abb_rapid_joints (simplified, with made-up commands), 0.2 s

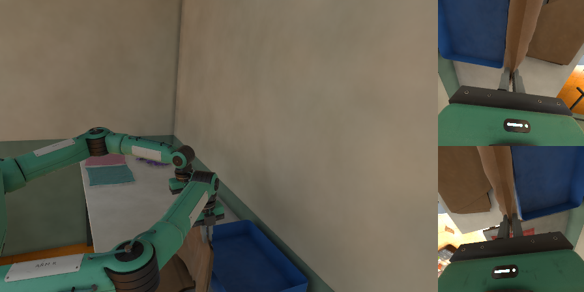R joints 100 20 -90 68 -88 91 -42, 741 -102 262, 14 0 -99, 99 0 14, 7. L joints 105 20 -99 68 99 -87 -44, 740 113 262, 13 0 -99, -99 2 -13, 8. Torso joints 593. Base. Camera 352 -903 889, 42 85 -32, 91 -41 11
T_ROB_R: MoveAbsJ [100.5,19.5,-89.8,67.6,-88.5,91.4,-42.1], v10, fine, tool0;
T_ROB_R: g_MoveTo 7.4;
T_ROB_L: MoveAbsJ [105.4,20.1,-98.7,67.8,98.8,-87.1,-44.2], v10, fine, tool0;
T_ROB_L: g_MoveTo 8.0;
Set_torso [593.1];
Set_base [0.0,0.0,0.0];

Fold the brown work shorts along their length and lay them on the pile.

T_ROB_R: MoveAbsJ [100.5,19.5,-89.8,67.6,-88.5,91.5,-42.0], v10, fine, tool0;
T_ROB_R: g_MoveTo 5.3;
T_ROB_L: MoveAbsJ [105.4,20.1,-98.7,67.7,98.8,-87.1,-44.2], v10, fine, tool0;
T_ROB_L: g_MoveTo 7.0;
Set_base [-0.1,0.0,0.0];
